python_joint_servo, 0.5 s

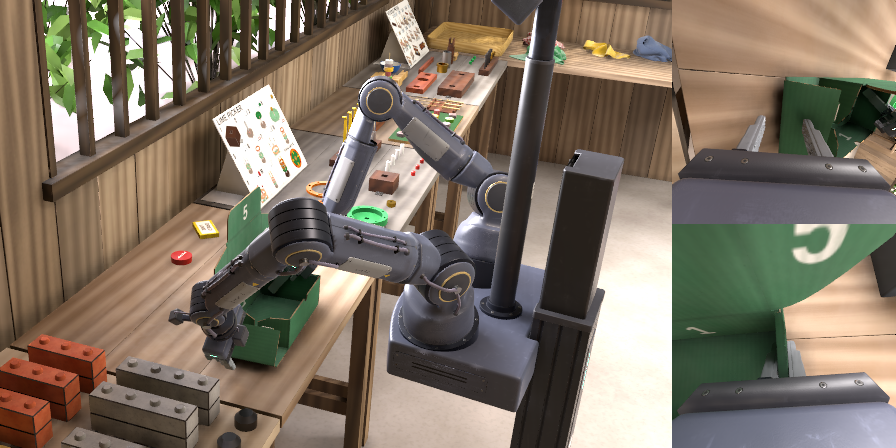R joints -25 62 -11 108 32 -21 -25, 525 -30 30, 55 14 -82, 16 -99 -6, 9. L joints 52 49 29 98 -10 41 -15, 449 284 49, 9 -56 -82, 13 -81 57, 53. Torso joints 525. Base. Camera -310 1539 1030, 36 -83 -42, -90 -42 6
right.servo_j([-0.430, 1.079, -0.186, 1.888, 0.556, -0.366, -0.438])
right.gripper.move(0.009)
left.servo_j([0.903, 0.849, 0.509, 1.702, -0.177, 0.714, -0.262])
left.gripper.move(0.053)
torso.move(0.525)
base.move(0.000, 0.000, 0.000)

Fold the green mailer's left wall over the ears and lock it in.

right.servo_j([-0.390, 1.087, -0.153, 1.893, 0.515, -0.401, -0.422])
right.gripper.move(0.000)
left.servo_j([1.033, 1.010, 0.635, 1.630, -0.069, 0.803, -0.416])
left.gripper.move(0.056)
